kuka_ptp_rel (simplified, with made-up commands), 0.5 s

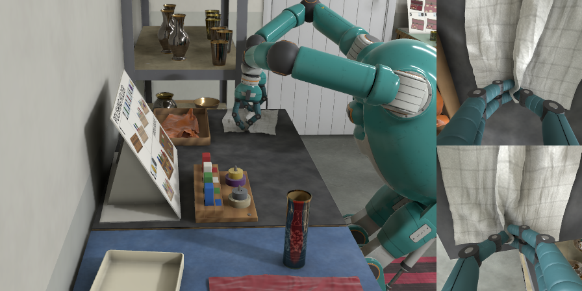R joints 139 88 -116 116 102 -69 51, 473 -296 21, 2 0 -100, 100 -3 2, 0, tips 0 -9 144, 12 5 146, -12 5 146. L joints 134 25 -94 81 -79 75 -99, 507 -101 23, 11 1 -99, -99 3 -11, 0, tips 0 13 144, 12 1 145, -12 -1 145. Torso joints 344. Base. Camera 525 1621 661, 4 -92 -38, -100 -4 1

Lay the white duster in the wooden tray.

R: PTP_REL {A1 -0.16, A2 -2.00, A3 -0.05, A4 -3.80, A5 3.81, A6 -1.75, A7 -2.97}
R: GRIP(32.7)
R: SET_thumb({thumb_x 0.0, thumb_y -17.6, thumb_z 4.3})
R: SET_index({index_x 0.0, index_y 17.5, index_z 2.5})
R: SET_middle({middle_x 0.0, middle_y 17.5, middle_z 2.5})
L: PTP_REL {A1 0.27, A2 0.39, A3 0.09, A4 1.48, A5 -0.05, A6 -0.03, A7 1.11}
L: GRIP(28.6)
L: SET_thumb({thumb_x 0.0, thumb_y 14.0, thumb_z 4.1})
L: SET_index({index_x 0.0, index_y -18.6, index_z 2.5})
L: SET_middle({middle_x 0.0, middle_y -16.8, middle_z 2.5})
